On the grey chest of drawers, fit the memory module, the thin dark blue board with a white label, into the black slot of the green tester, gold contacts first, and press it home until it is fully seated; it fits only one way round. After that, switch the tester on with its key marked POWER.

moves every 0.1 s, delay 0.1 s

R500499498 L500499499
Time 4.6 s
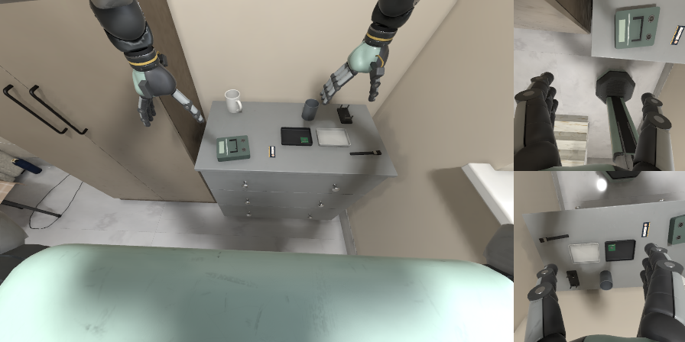C558 R574584372500600500400500503126t500425645i523574647m500574647r477574647e599506302 L441586350500600500600500497126t500576645i523426647m500426647r477426647e392507296

Li500498499r500498499
Li500490495r500490495
Li500486493r500486493
Li500480489r500480489
Li500485491r500485491
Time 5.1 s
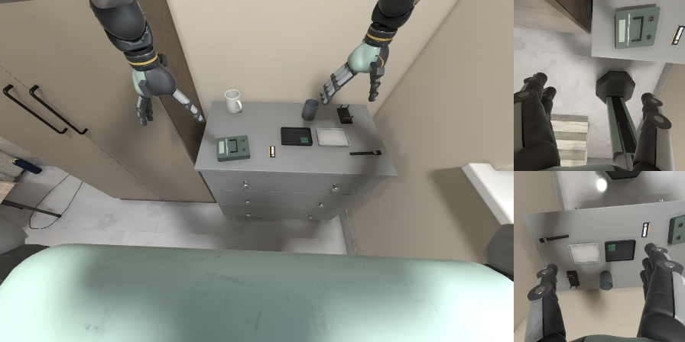C558 R574584372500600500400500503126t500425645i523574647m500574647r477574647e599506302 L441586350500600500600500497126t500576645i523416642m500426647r477416642e392507296

Li500487491r500487491
Li500490492r500490492
hold
hold
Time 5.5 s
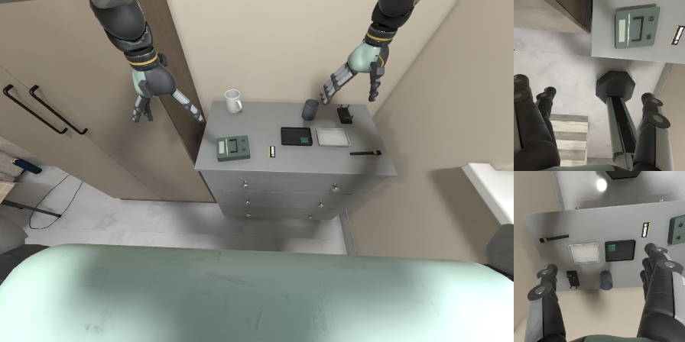C558 R574584372500600500400500503126t500425645i523574647m500574647r477574647e599506302 L441586350500600500600500497126t500576645i523400631m500426647r477400631e392507296

L504501500500496500500t500496500i500499499m500504500r500499499
L509504502500490500500t500493500m500508500e510494505
L517508504500481500500t500490500m500510500e518489507
R501500499 L525512507500472500500t500489500m500510500e526487510
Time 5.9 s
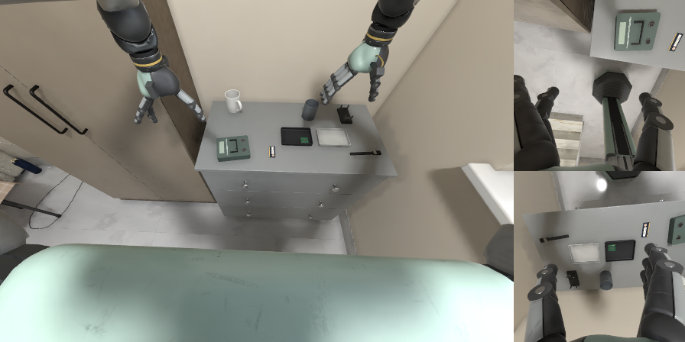C558 R574584372500600500400500503126t500425645i523574647m500574647r477574647e599506302 L444588352500600500600500507121t500571645i523398629m500432647r477398629e394506297

L531518510500464500500t500490500m500510500e530495518
L536522512500460500500t500492500m500511500e529508525
L538527512500458499500t500494500m500511500
L536531511500457499500t500494500m500511500
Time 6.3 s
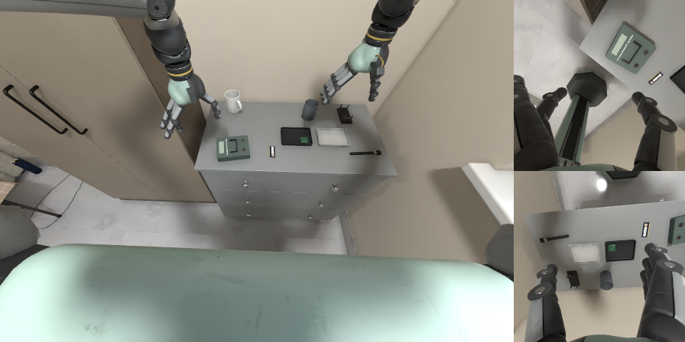C558 R574584372500600500400500503126t500425645i523574647m500574647r477574647e598506303 L458596357500600499580500559098t500560646i523398629m500444647r477398629e405504304

L536533511500457499500t500494499m500511498
L537535511501457499500t500493499m500511493
L538535512501457499500t500492499m500511489
L538533512500457499500t500492500m500511487
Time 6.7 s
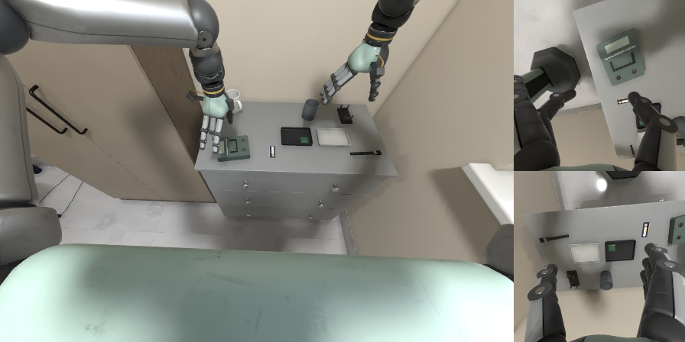C558 R574584372500600500400500503126t500425645i523574647m500574647r477574647e599506302 L475612362501600500527500596076t500553645i523398629m500459643r477398629e417516316

L538533513500457499500t500491497m500510490e538529518
L538534513501457500500t500491493m500504494
L537532512501457500500t500490490m500504497
L535529511501458499500t500491488m500502499
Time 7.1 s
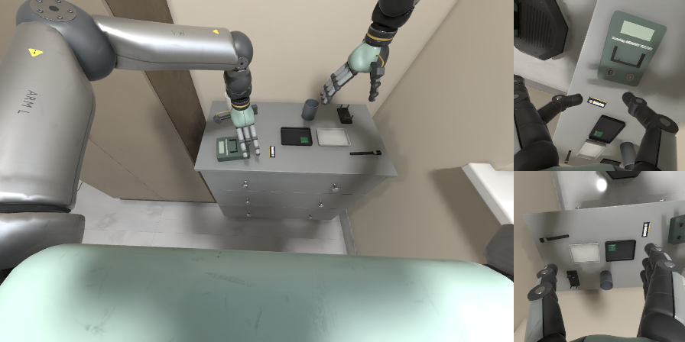C558 R574584372500600500400500503126t500425645i523574647m500574647r477574647e599506302 L492627368502600500462500593056t500543642i523398629m500469631r477398629e433529324

L535526511501458499500t500490489
L536523511501457499500t500492495m500503499
L535522510501458500500t500494502i500504503m500514495r500504503e551521497
L534521510502460500500t500503501i500499500m500500501r500499500
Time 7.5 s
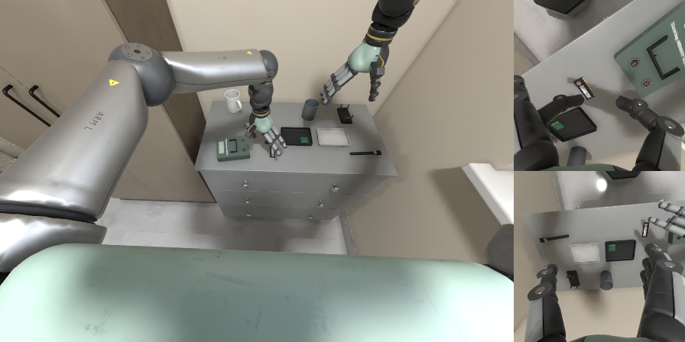C558 R574584372500600500400500503126t500425645i523574647m500574647r477574647e599506302 L508639374502600501414501550042t500531630i523398629m500472630r477398629e451543326

L530520509502466500500t500501498i500499499m500497501r500499499
L523523506501474500500t500500497
L513523504501485500500t500498498
L505523501501494499500
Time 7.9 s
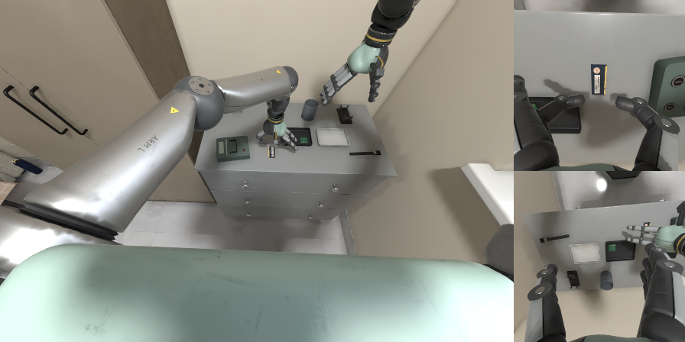C558 R574584372500600500400500503126t500425645i523574647m500574647r477574647e598507302 L520650378500600503400499506042t500531629i523398629m500472630r477398629e473554322

L499519500
L497513499501500500500
L498507498
hold
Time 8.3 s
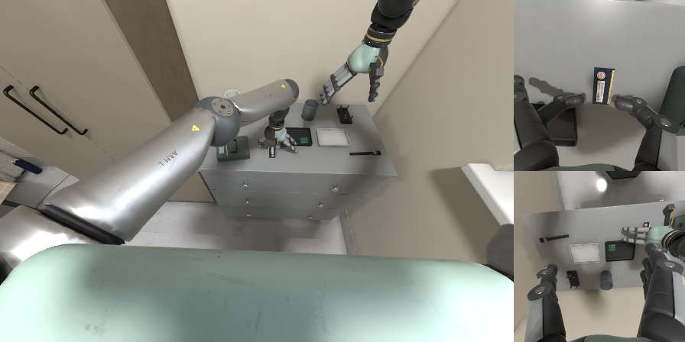C558 R574584372500600500400500503126t500425645i523574647m500574647r477574647e599507302 L521657379500600503400500503041t500530629i523398629m500472630r477398629e481562317

hold
hold
hold
L498499497
L498499496
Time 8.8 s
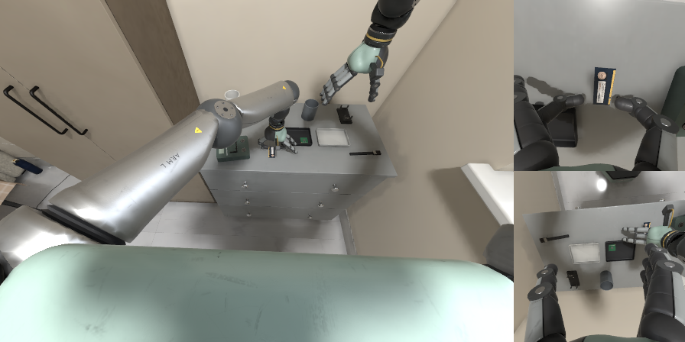C558 R574584372500600500400500503126t500425645i523574647m500574647r477574647e598507302 L521658379500600504400500503041t500530629i523398629m500472630r477398629e482562317

L497500494
L496501494
L495501494
L495501494
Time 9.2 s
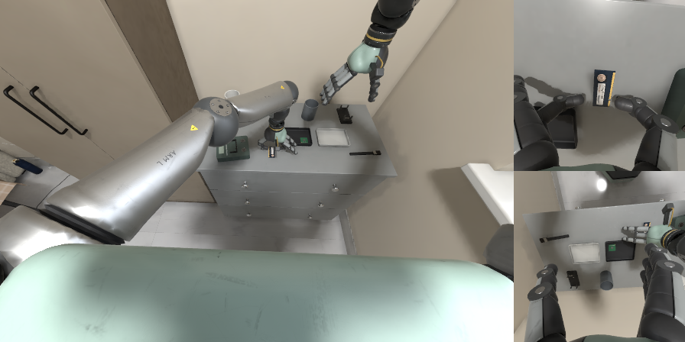C558 R574584372500600500400500503126t500425645i523574647m500574647r477574647e598507302 L521658378500600504400500504041t500530629i523398629m500472630r477398629e479562318

L497502495
L498503496
L499503497
L498502497
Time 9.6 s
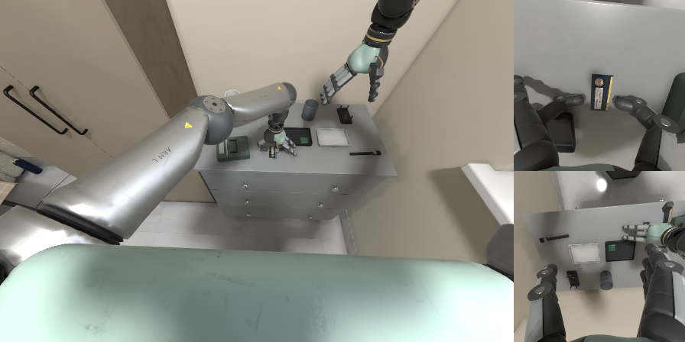C558 R574584372500600500400500503126t500425645i523574647m500574647r477574647e599507302 L520660377500600504400500504041t500530629i523398629m500472630r477398629e477562319

L498502497
L498503498
L499503497
L498502498
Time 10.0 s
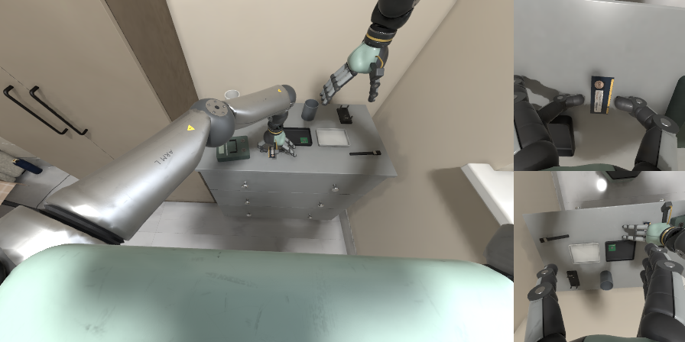C558 R574584372500600500400500503126t500425645i523574647m500574647r477574647e598507302 L520662377500600503400500504041t500530629i523398629m500472630r477398629e478564318

L497502498
L498498497m500500501
L498498497
hold
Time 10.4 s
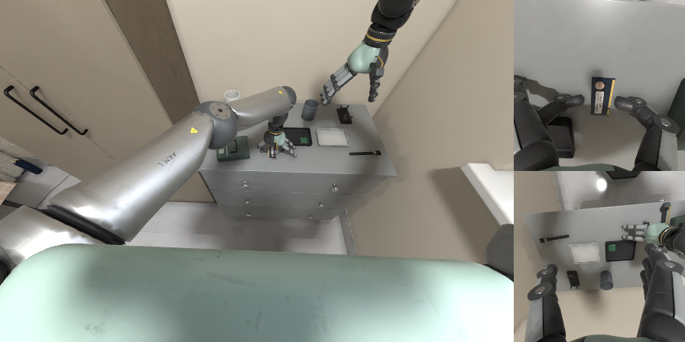C558 R574584372500600500400500503126t500425645i523574647m500574647r477574647e598507303 L520662378500600504400500504041t500530629i523398629m500471630r477398629e479564318

hold
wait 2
Lt500498500m500502500
L497499497t500494500m500505500
hold
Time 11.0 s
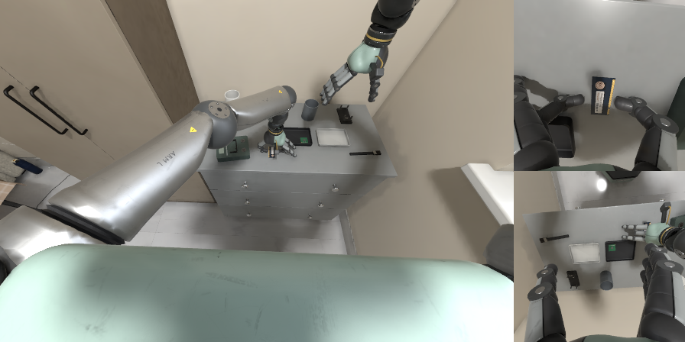C558 R574584372500600500400500503126t500425645i523574647m500574647r477574647e598507302 L520662377500600504400500504040t500530629i523398629m500472630r477398629e479564318

Lm500505500
Lt500497500m500505500
Lm500505500
Lt500498500m500505500
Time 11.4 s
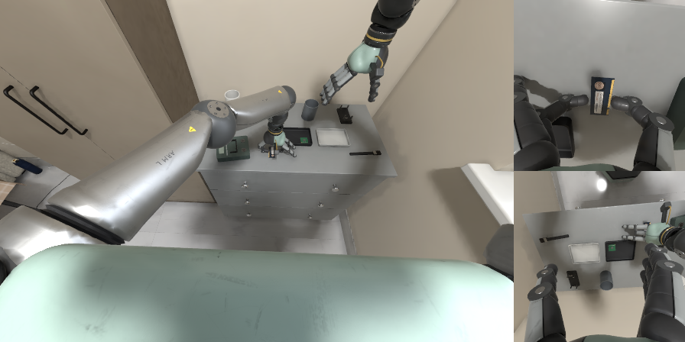C558 R574584372500600500400500503126t500425645i523574647m500574647r477574647e598507302 L520662377500600504400500504029t500525629i523398629m500478630r477398629e478564318

Lt500497500m500505500
Lt500496500m500505500
Lt500496500m500505500
Lt500499499i500501501m500503499r500501501
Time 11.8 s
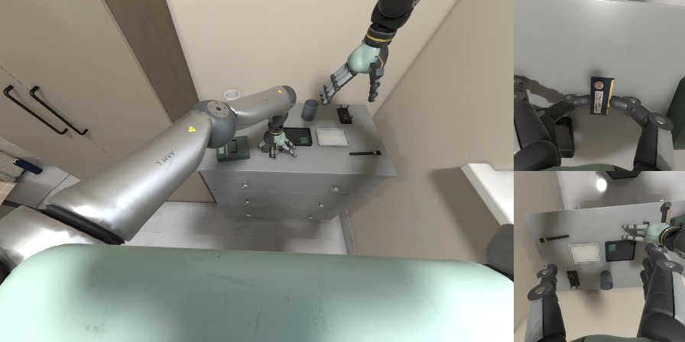C558 R574584372500600500400500503126t500425645i523574647m500574647r477574647e598507302 L520662377500600504400500504023t500523630i523398629m500482631r477398629e478564318

Lt500498498i500505504m500505497r500505504
Li500506505r500506505
L498500498t500496498i500506505m500506497r500506505
Li500506505r500506505
Li500506505r500506505
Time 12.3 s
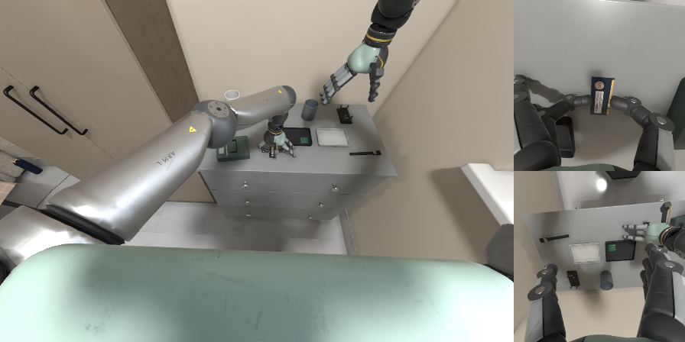C558 R574584372500600500400500503126t500425645i523574647m500574647r477574647e598507302 L520662377500600504400500504023t500524629i523400632m500483631r477402633e479564318

L497500497500500500500
Li500506505r500507505
hold
L498498498500500500500
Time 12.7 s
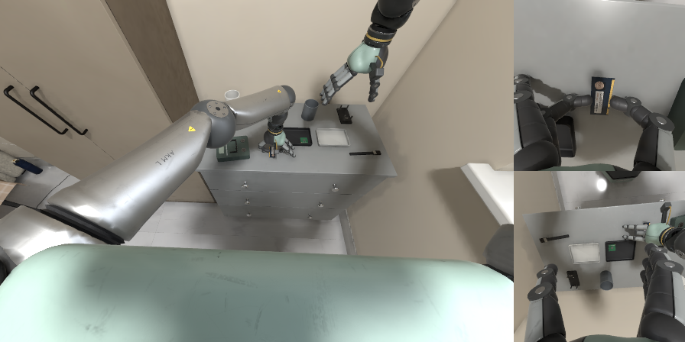C558 R574584372500600500400500503126t500425645i523574647m500574647r477574647e598507302 L521662378501600503400501504023t500524630i523402633m500483631r477404635e478564319

L497496497
L495492497r500506504
L496485497500500502500
L497478497500501501500
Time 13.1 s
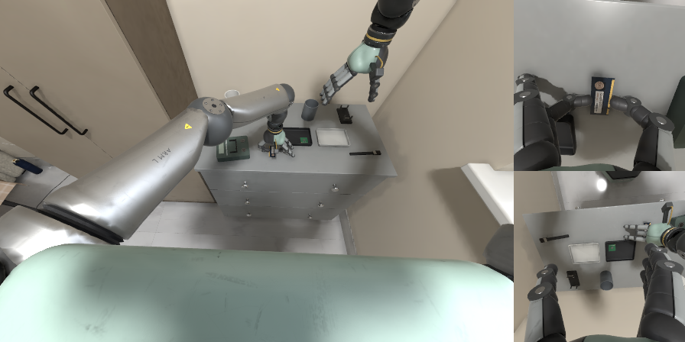C558 R574584372500600500400500503126t500425645i523574647m500574647r477574647e598507302 L520660378502600503400501504023t500524630i523406637m500483631r477409638e476563319

L495474497500506501500r500503501
L489474498500514501500
L485477498500525500500r500503501
L480481499500533500500
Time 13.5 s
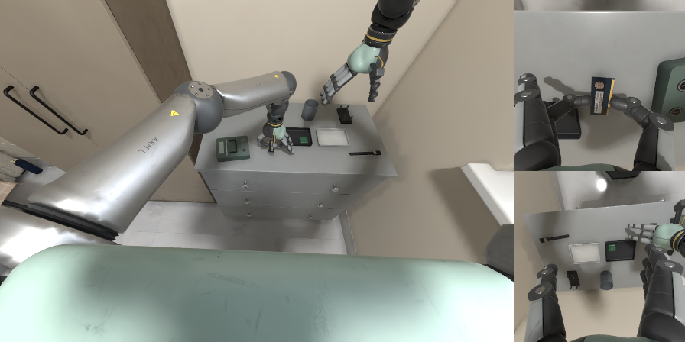C558 R574584372500600500400500504126t500425645i523574647m500574647r477574647e598507302 L518650377500600504401499515023t500524630i523407637m500483631r477414641e471555322

L477488499500537501500
L476493499500540501500
L476496499499541501500
L475498500500541500500e482484502
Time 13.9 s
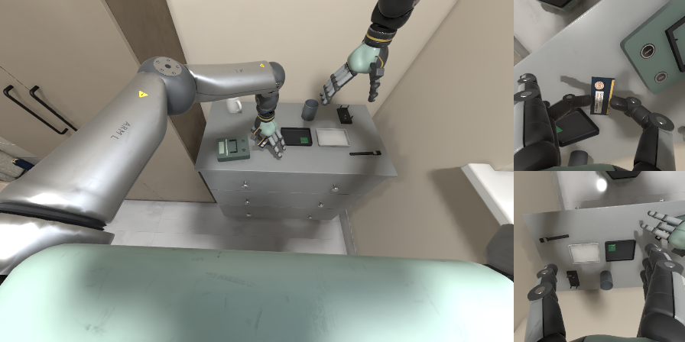C558 R574584372500600500400500503126t500425645i523574647m500574647r477574647e599507302 L509645378501600503424499565023t500524630i523407637m500483631r477415641e459547326

L476499500500540500500e482485502
L475498500500540500500
L477499500500540500500
L477498500501541500500
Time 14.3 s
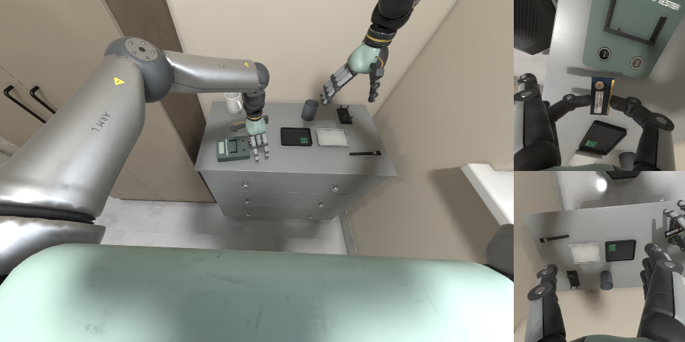C558 R574584372500600500400500503126t500425645i523574647m500574647r477574647e599507302 L499645378502600502476498597023t500524630i523407637m500483631r477415641e450540326

L478498500501541500500e484497500
L477499501501541499500e483504501
L475501500500541499500e482503500
L475499500500541499500e485504500
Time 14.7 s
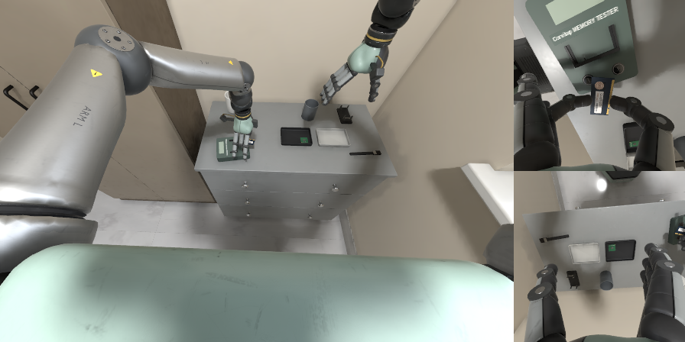C558 R574584372500600500400500503126t500425645i523574647m500574647r477574647e599507302 L489644379504600501538497592023t500524630i523407637m500483631r477415641e442538326

L476499500501541500500e485502499
L476499500501541499500e486501499
L477501499500539499500e489504499
L479502500500535500500e492507500
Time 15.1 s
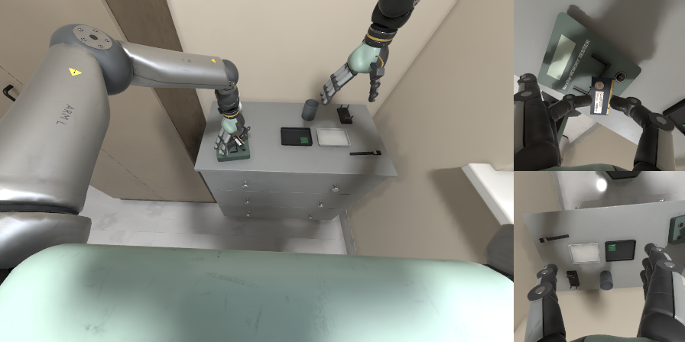C558 R574584372500600500400500503126t500425645i523574647m500574647r477574647e599507302 L479644379505600499585496552023t500524630i523407637m500483631r477415641e434537326

L485506499500525500500e496510501
L491508498500516500500e497510501
L496509498500508500500e501510501
L498507499e503509502
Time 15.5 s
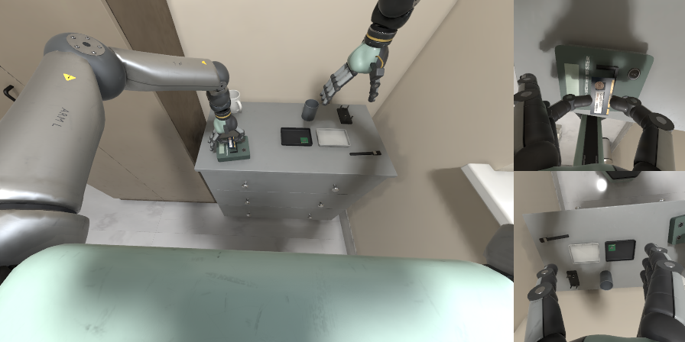C558 R574584372500600500400500503126t500425645i523574647m500574647r477574647e599507302 L472647379505600497599496515023t500524630i523407637m500483631r477415641e430540325

L499505499
L499504499
hold
hold
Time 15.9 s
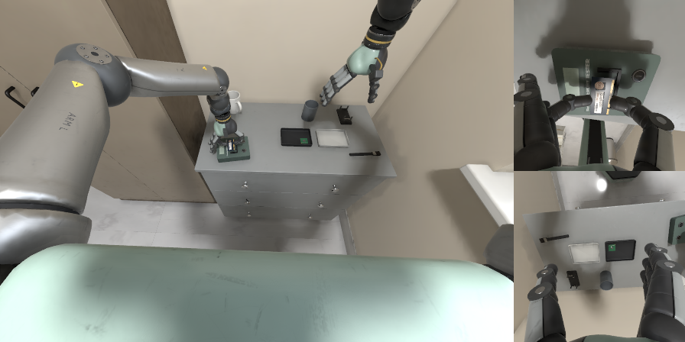C558 R574585372500600500400500504126t500425645i523574647m500574647r477574647e599507302 L472651379505600497599496513023t500524630i523407637m500483631r477415641e430543326

L500499499
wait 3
L500498498
hold
L499498498
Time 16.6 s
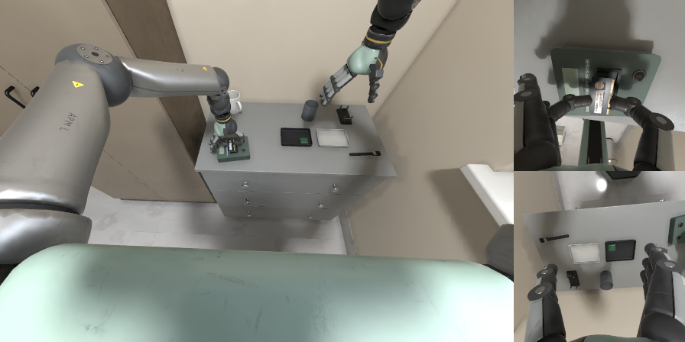C558 R574585372500600500400500503126t500425645i523574647m500574647r477574647e599507302 L472651379505600497599496513023t500524630i523407637m500483631r477415641e430543326

hold
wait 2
L500500499
L501500500
L502500501
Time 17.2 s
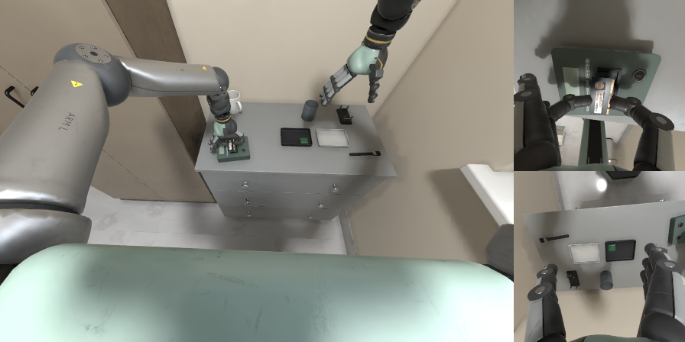C558 R574585372500600500400500503126t500425645i523574647m500574647r477574647e599507302 L472651379505600497599496513023t500524630i523407637m500483631r477415641e430543326

L503500501
L503501500
L501502499
L500503499
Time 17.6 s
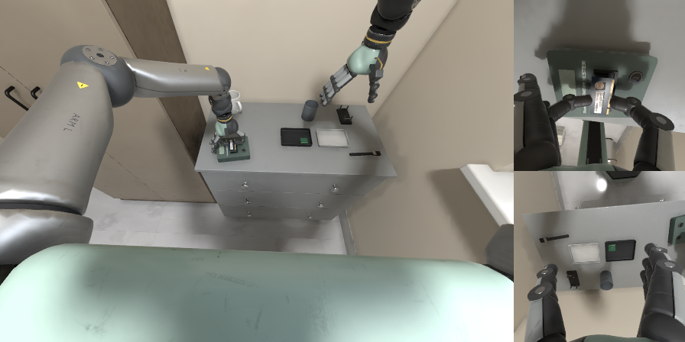C558 R574585372500600500400500503126t500425645i523574647m500574647r477574647e599507302 L473651380505600497599496513023t500524630i523407637m500483631r477415641e432544326

L499503499
L499502499
L499502498
L499503498
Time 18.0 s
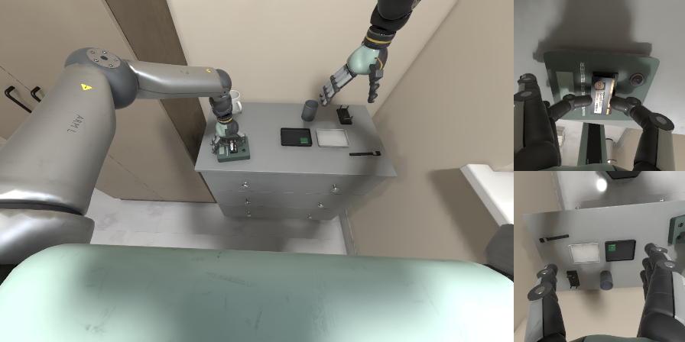C558 R574585372500600500400500503126t500425645i523574647m500574647r477574647e599507302 L473653380505600497599496513023t500524630i523407637m500483631r477415641e432545326

hold
L499502499
hold
L499499499
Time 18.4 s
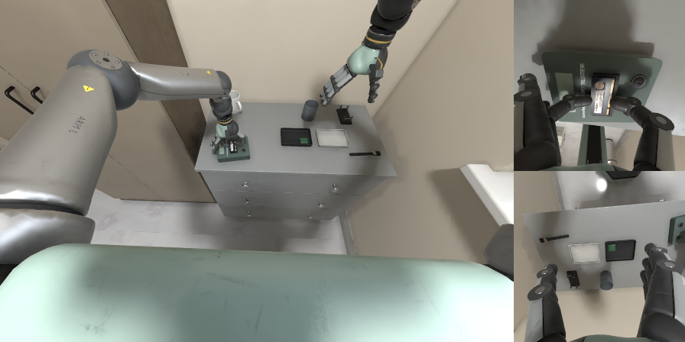C558 R574585372500600500400500503126t500425645i523574647m500574647r477574647e599507302 L473654380505600497599496513023t500523629i523407637m500482631r477415641e433546326

hold
hold
hold
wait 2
Lt500497499m500505498
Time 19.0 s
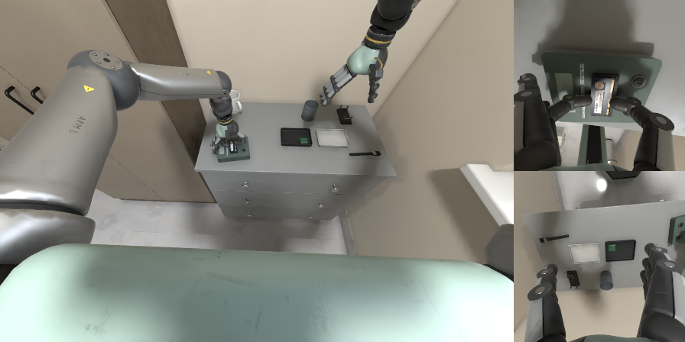C558 R574585372500600500400500503126t500425645i523574647m500574647r477574647e599507302 L473654380505600497599496513023t500523629i523407637m500482631r477415641e433546326

Lt500499499m500502499
Lt500501500m500499500
hold
Lt500501500m500498500
Lt500502500m500498500
Lt500504500m500497500
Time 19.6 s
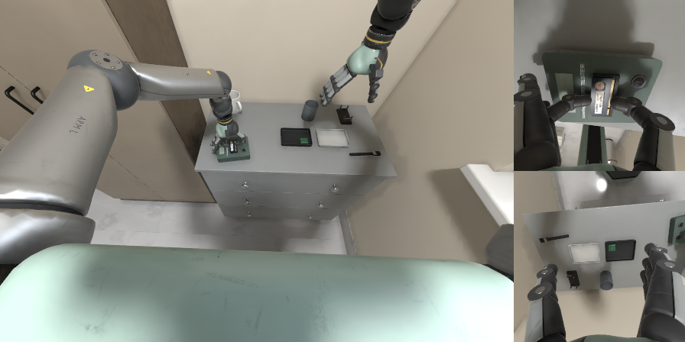C558 R574585372500600500400500503126t500425645i523574647m500574647r477574647e599507302 L473654380505600497599496513025t500524629i523407637m500481631r477415641e433546326

Lt500508501i500497498m500492500r500495497
Lt500509500i500494495m500492500r500490494
Lt500508500r500489493
L500499498t500506500i500493494r500490493
